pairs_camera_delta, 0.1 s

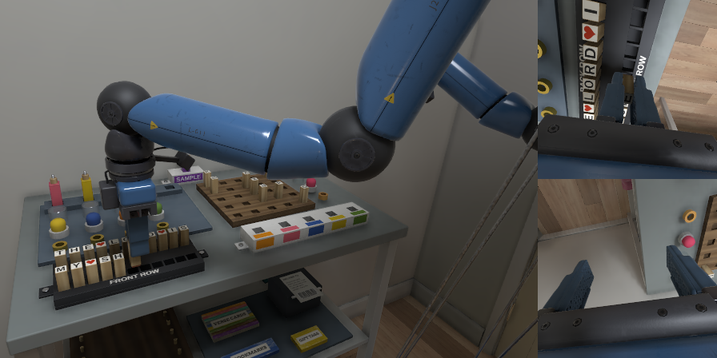R 296 -117 932, -19 86 48, -86 9 -50, 94. L -214 107 595, -6 92 38, 49 36 -80, 14. Base. Camera 1255, 6 -92 -38

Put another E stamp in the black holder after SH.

R: position x=+0 y=+0 z=+0 | L: position x=+0 y=+2 z=+1 rotation rx=+0.0 ry=+0.1 rz=+0.1 grip=-14 | base forward=+0 left=+0 turn_left=+0.0
